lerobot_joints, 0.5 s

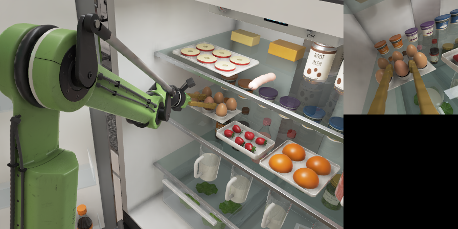R joints 16 18 127 -52 39 69, 802 -349 147, 61 -69 -39, -78 -61 -14, 46. Torso joints 333. Camera -198 -236 719, 84 2 -54, 5 -100 4
{"j1.pos": 16.1, "j2.pos": 17.9, "j3.pos": 127.2, "j4.pos": -52.4, "j5.pos": 38.6, "j6.pos": 68.7, "grip.pos": 48, "t1.pos": 332.9}

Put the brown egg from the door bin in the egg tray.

{"j1.pos": 12.5, "j2.pos": 12.3, "j3.pos": 130.7, "j4.pos": -65.4, "j5.pos": 38.6, "j6.pos": 80.0, "grip.pos": 89, "t1.pos": 332.9}
